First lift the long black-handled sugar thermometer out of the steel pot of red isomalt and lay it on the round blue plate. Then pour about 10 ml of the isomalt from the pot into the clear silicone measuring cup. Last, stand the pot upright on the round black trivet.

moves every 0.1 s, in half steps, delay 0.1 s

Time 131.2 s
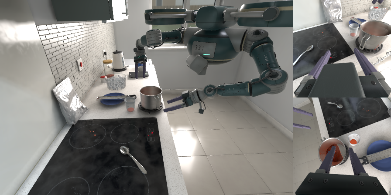C528 R486590481498583444409521535044e508526465 L523608421418550529533499594080e619558384

hold
hold
hold
hold
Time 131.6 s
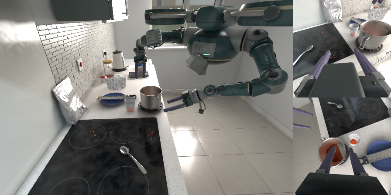C528 R486590481498583444409521535044e508526465 L523608421418550529533499594080e619558384

hold
hold
hold
hold
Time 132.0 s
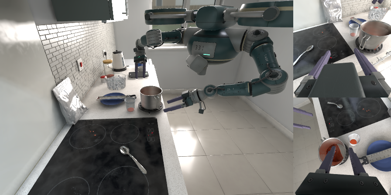C528 R486590481498583444409521535044e508526465 L523608421418550529533499594080e619558384

done
